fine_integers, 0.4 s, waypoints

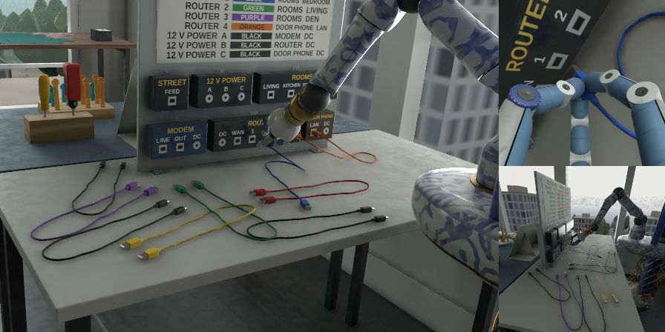R 630 286 882, 75 10 -66, -65 -12 -75, 5, tips 0 -6 144, 12 5 146, -12 4 146. Base. Camera -709 979 1315, 85 -41 -32, -41 -91 7
63042,28585,88219,-18395,15501,-7330,538,0,-589,14445,1206,488,14588,-1241,440,14581,0,0,0

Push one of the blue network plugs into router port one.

63297,28729,88199,-18406,15474,-7357,654,0,-86,14142,-1691,-222,12686,1658,-262,12682,3,-1,-1
